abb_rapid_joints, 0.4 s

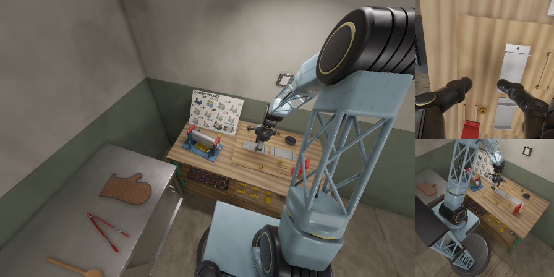R joints -7 30 -1 119 4 31 1, 622 78 1031, 0 1 -100, 100 2 0, 43, tips 0 -34 175, 30 125 157, 0 33 178, -30 125 157. Torso joints 631. Base. Head 17 52. Camera 13 249 1774, 59 17 -79, 29 -96 1
MoveAbsJ [-6.6,30.3,-1.0,118.6,3.5,30.9,1.4], vmax, fine, tool0;
g_MoveTo 43.4;
Set_thumb [0.0,-34.2,175.4];
Set_index [30.3,124.7,157.1];
Set_middle [0.0,32.6,178.4];
Set_ring [-30.3,124.9,156.7];
Set_torso [630.9];
Set_base [0.0,0.0,0.0];
Set_head [16.6,51.6];

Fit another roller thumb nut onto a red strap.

MoveAbsJ [9.0,33.2,7.4,118.5,-5.9,29.1,-31.3], vmax, fine, tool0;
Set_thumb [0.0,-33.8,175.2];
Set_index [30.3,123.8,157.8];
Set_middle [0.0,32.4,178.5];
Set_ring [-30.3,125.5,156.1];
Set_base [0.0,0.1,0.0];
Set_head [16.5,51.6];
